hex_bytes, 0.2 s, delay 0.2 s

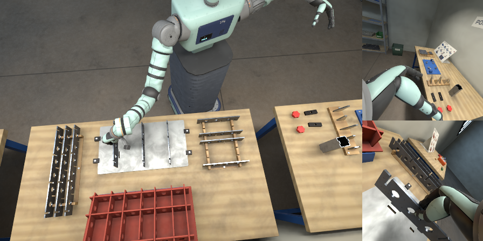R -328 957 252, 1 100 0, -99 1 -11, 1, tips 13 32 104, 18 44 106, 4 46 105. L 604 650 686, 3 55 -83, -95 -24 -19, 81, tips 13 10 103, 18 -89 104, 3 -89 105. Base. Camera 1069, 0 93 36, 100 0 0

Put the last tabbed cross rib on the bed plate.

7FB80787980B80A81BFFF800800800800800800800800800800800800800800800000800800800800800800800800800800800800
